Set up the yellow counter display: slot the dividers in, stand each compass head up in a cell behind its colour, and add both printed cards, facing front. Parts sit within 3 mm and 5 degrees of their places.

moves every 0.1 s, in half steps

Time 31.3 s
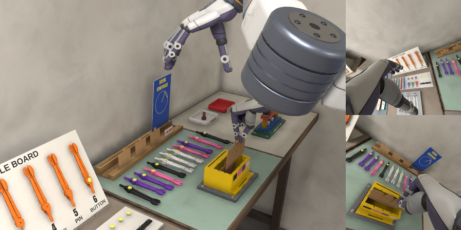C523 R558624504494600503422493562000t515539625i517551626m506545564r490542557l478541552e629589554 L520554442500600500598500482096t515512623i521394624m504394625r487393622l472396602e539529357

hold
R497506503493500504500
R495512504488502507500
R498516504488502507500
R501514504
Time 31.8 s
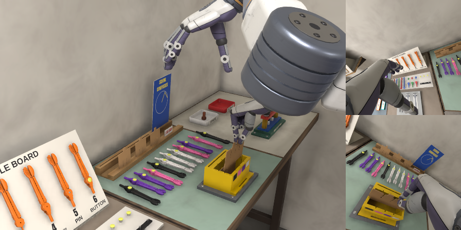C523 R557626504490599497423494563000t515539625i517551626m506545564r490542557l478541552e632588556 L520554442500600500598500482096t515512623i521394624m504394625r487393622l472396602e539529357

R501510502495500504500
R501506502
hold
hold
hold
R500500503497498497500
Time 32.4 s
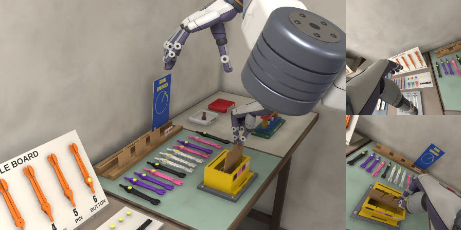C523 R557627504489599495423494563000t515539625i517551626m506545564r490542557l478541552e634587556 L520554442500600500598500482096t515512623i521394624m504394625r487393622l472396602e539529357

R500500503496498495500t503510497
R500498503
R501498504499500498500
R499500506
R501500507
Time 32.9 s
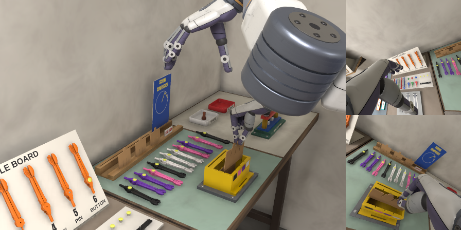C523 R558627505491599493422497563000t516539625i517551626m506545564r490542557l478541552e635585557 L520554442500600500598500482096t515512623i521394624m504394625r487393622l472396602e539529357

R502500506e502488506
R504500505
hold
hold
hold
R500502497502498499500
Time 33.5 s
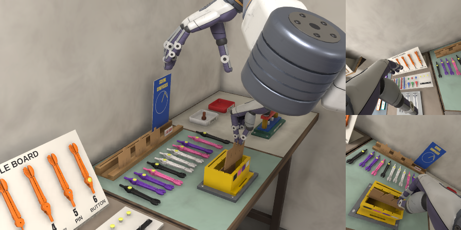C523 R558627506491599494422497563000t516539625i517551626m506545564r490542557l478541552e636583558 L520554442500600500598500482096t515512623i521394624m504394625r487393622l472396602e539529357

R502502496506496498500
R501502494506496498500
R499502496505498496500
R497502497505502496500
R496502498505502496500
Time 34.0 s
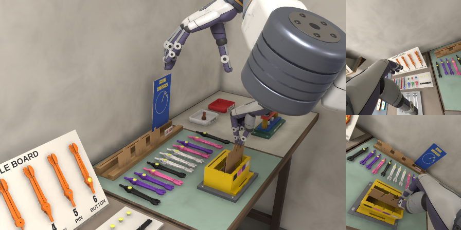C523 R558628505494600498421497562000t516539625i517551626m506545564r490542557l478541552e633585557 L520554442500600500598500482096t515512623i521394624m504394625r487393622l472396602e539529357

R496502495507502496500
R496504495509500495500
hold
R499500498
hold
hold
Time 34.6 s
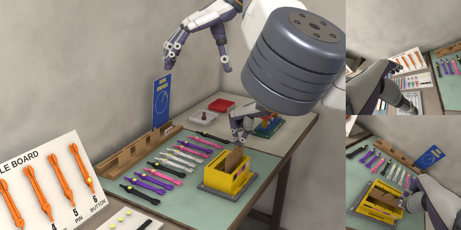C523 R558628505496600502421496561000t516539625i517551626m506545564r490542557l478541552e630588555 L520554442500600500598500482096t515512623i521394624m504394625r487393622l472396602e539529357

hold
R500506500
R501516502498500501500t501510496i501495498
R501532502
R501544502
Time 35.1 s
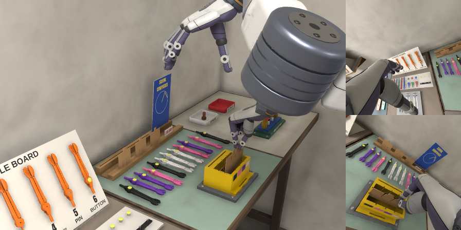C523 R558632505496600501421496561000t515539625i517551625m506545564r490542557l478541552e631589555 L520554442500600500598500482096t515512623i521394624m504394625r487393622l472396602e539529357

R500554500
R500554500
R500544500
R500530500
R501516502
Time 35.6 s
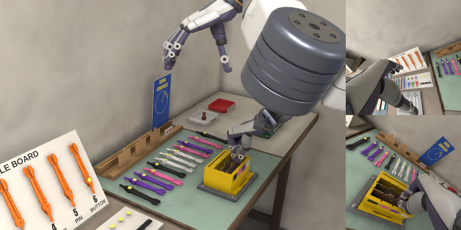C523 R557643505496600501421496561000t515539624i517551625m506545564r490542557l478541552e633592553 L520554442500600500598500482096t515512623i521394624m504394625r487393622l472396602e539529357

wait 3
Rt501505499i500498500
Rt499500500i500501500
Rt500498500i500502501
Rt500496500i499504501
Rt500491499i498513500m500499502r500500502l500500502
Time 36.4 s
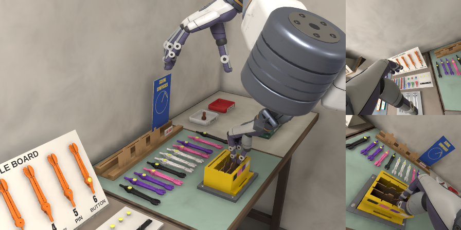C523 R558643505496600501421496562000t515536625i517553626m506545564r490543557l478541552e634592553 L520554442500600500598500482096t515512623i521394624m504394625r487393622l472396602e539529357

Ri498514500m500499505r500500503
Rt499495500i499508499m500500506r500500504l501497503
Rt499494501i499508500r500498506l501498503
R498496501t499493502i499508501m500501503r500498504l500500503
R498488501t499492502m500500502r500498503l500500503
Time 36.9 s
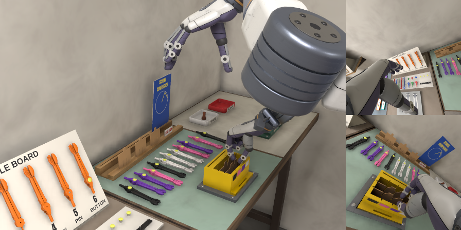C523 R558642505496600501421496562003t516533623i516559624m506545571r490540564l478540557e634592553 L520554442500600500598500482096t515512623i521394624m504394625r487393622l472396602e539529357

R498474501t499492502i499508502m500500502r500500502
R500460500e489484509
R481456502t500500501i499503501m500500501l500500501
R451462504500498500500t500505499i500497500m500499501
R418474510i500496500
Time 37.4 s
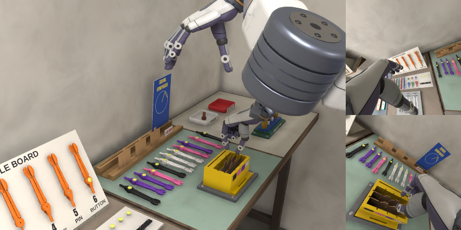C523 R552633506495600501421496561009t515530625i515564626m507544573r490541566l478539559e630590554 L520554442500600500598500482096t515512623i521394624m504394625r487393622l472396602e539529357

R392484513500496500500t500504499m500499501
R380492515500494500500i500498500
R376496516501494502500e428504471
R379500516501494502500
R379504516503494503500
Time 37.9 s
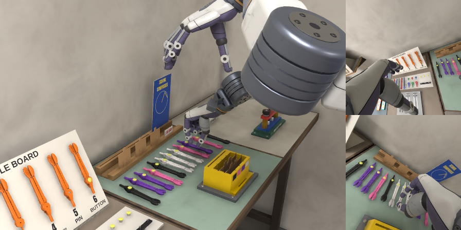C523 R523632510496600502418496558004t515533624i515561626m507543574r490541566l478539559e613592547 L520554442500600500598500482096t515512623i521394624m504394625r487393622l472396602e539529357

R379508516501494502500
R379510516503494503500
R376512516503494503500
R378512515503494503500e421488448
R380512515e422480445
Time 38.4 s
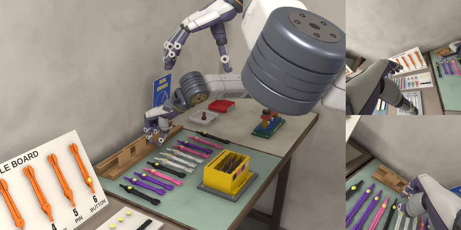C523 R493634514495600503416494553004t515533624i515561626m507543574r490541566l478539559e595592536 L520554442500600500598500482096t515512623i521394624m504394625r487393622l472396602e539529357

R385512517501496502500
R396512515501496502500
R418510510503496503500
R447508507
R475504505
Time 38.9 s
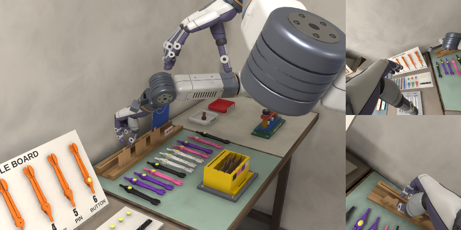C523 R473637517494600503414494551004t515533624i515561626m507543574r490541566l478539559e579587522 L520554442500600500598500482096t515512623i521394624m504394625r487393622l472396602e539529357

R494502502
hold
hold
hold
hold
R500502500
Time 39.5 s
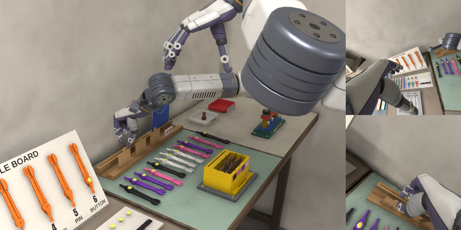C523 R473637517494600503414493551004t515533624i515561626m507543574r490541566l478539559e579587522 L520554442500600500598500482096t515512623i521394624m504394625r487393622l472396602e539529357

R498502501
hold
hold
hold
R499510498500498500500
R497520500
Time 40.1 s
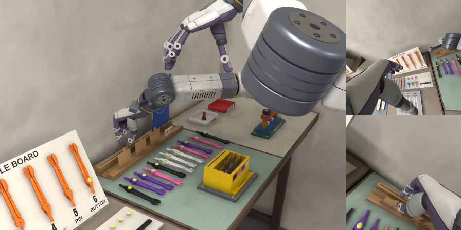C523 R473637517494600503414493551004t515533624i515561626m507543574r490541566l478539559e578587521 L520554442500600500598500482096t515512623i521394624m504394625r487393622l472396602e539529357

R497528500
R497524500
R499518498
R500512500
hold
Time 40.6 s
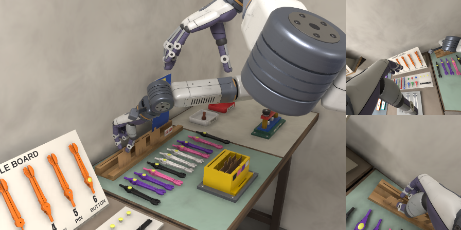C523 R472642517494600503414493550004t515533624i515561626m507543574r490541566l478539559e578588519 L520554442500600500598500482096t515512623i521394624m504394625r487393622l472396602e539529357

hold
hold
Rt500504500i501494500
hold
Rt500504500i501494500
Rt500504500i501494499
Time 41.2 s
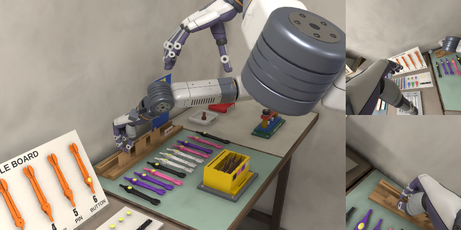C523 R472643517494600503414493550000t515536624i516555626m507543574r490541566l478539559e578588519 L520554442500600500598500482096t515512623i521394624m504394625r487393622l472396602e539529357

Rt500504500
Rt500504500
Rt500502499
Rt501505498i501494498m500500498r500500498l501500498
Rt501506497i501493497m500500497r500500497
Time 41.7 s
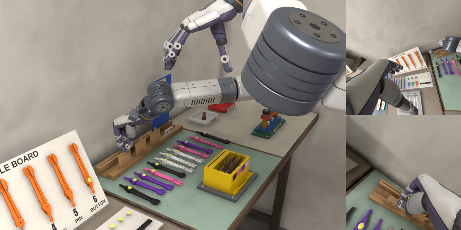C523 R472643517494600503414493550000t515539624i517552625m507543573r490541565l479539558e578588519 L520554442500600500598500482096t515512623i521394624m504394625r487393622l472396602e539529357

Ri501493498m500500497l501500497
Rt500506498m500500497r500500497
R500494500m500500497r500500497l500500498
R500484500m500500497l500500498
R500468500m500500497r499500497l500500498
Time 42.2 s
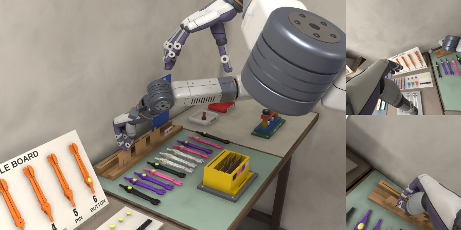C523 R472641517494600503414493550000t515539624i517551625m507543568r491540561l479539555e578588520 L520554442500600500598500482096t515512623i521394624m504394625r487393622l472396602e539529357

R503456500500498500500
R515452496500486500500m500500497r500501498l500501498
R530454489500470497500
R549460484500460497500e545494564
R562464481499458498500t501507498m500501499r499501499l500501499e551494569
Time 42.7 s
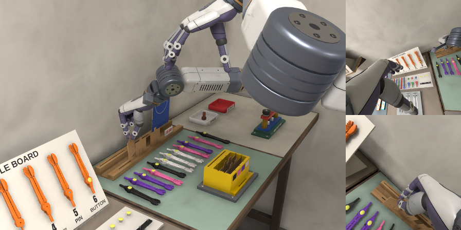C523 R479630515494600503406493533000t515539624i517551625m507544565r490541558l479540553e583586528 L520554442500600500598500482096t515512623i521394624m504394625r487393622l472396602e539529357

R575470475497456497500e560494570
R584472470497456497500
R594476467497456497500
R602478466497456497500
R606482465497456497500
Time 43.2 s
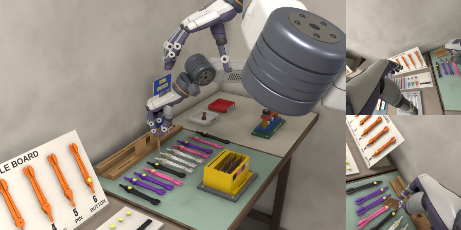C523 R500624507495600500400495497000t515539624i517552625m507544564r490542558l478541552e599585544 L520554442500600500598500482096t515512623i521394624m504394625r487393622l472396602e539529357

R607486464497456497500
R609490466497456500500
R607492467497456500500e572472547
R607494470499456498500
R601498472499458498500
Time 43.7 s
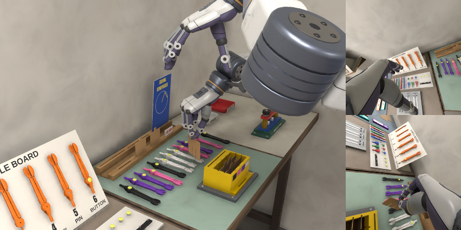C523 R527621498496600498408495461000t515539624i517552625m507544564r490542558l478541552e617580556 L520554442500600500598500482096t515512623i521394624m504394625r487393622l472396602e539529357

R595502477500458500500
R587504480498456501500
R577506487498456501500
R566510493500458500500
R550512501500458500500
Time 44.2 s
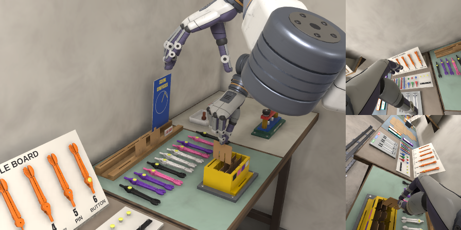C523 R546623495496600497428495431000t515539624i517552625m507544564r490542558l478541552e630573561 L520554442500600500598500482096t515512623i521394624m504394625r487393622l472396602e539529357

R533512506500462500500
R516508507499476498500
hold
R501502502500498500500t502506498
R500500500
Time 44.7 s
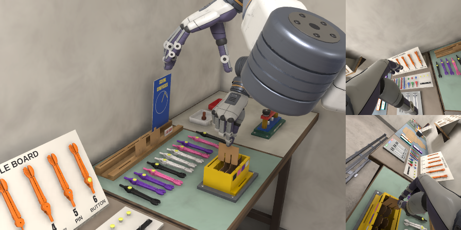C523 R549624495496600496438495421000t515539624i517552625m507544564r490542558l478541552e632571562 L520554442500600500598500482096t515512623i521394624m504394625r487393622l472396602e539529357

hold
R498502501496502498500
R497504503491504495500
R497508505487506493500
R497508505484508493500
